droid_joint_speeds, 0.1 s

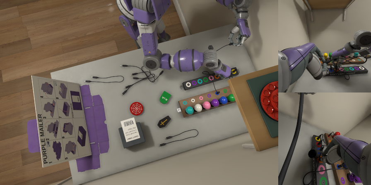R joints 41 22 -25 104 21 -72 10, 528 -117 58, 6 -1 -100, 94 35 6, 0, tips 15 38 125, 16 57 126, 7 45 63, -10 43 56. L joints 38 22 -18 111 60 -58 6, 489 14 169, 2 -65 -76, -84 40 -36, 0, tips 18 -35 107, 19 -55 108, 6 -46 62, -10 -43 56. Torso joints 468. Base. Camera 349 -693 1181, -12 20 -97, 83 56 1

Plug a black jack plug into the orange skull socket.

[-0.05, 0.01, 0.00, -0.01, -0.01, 0.06, -0.01, 1.00, 0.000, 0.010, -0.010, 0.000, -0.010, -0.010, 0.000, 0.000, 0.000, 0.000, 0.000, 0.000, 0.00, 0.00, 0.00, 0.00, 0.00, 0.00, 0.00, 1.00, 0.000, 0.000, 0.000, 0.000, 0.000, 0.000, 0.000, 0.000, 0.000, 0.000, 0.000, 0.000, 0.000, 0.000, 0.000, 0.00]
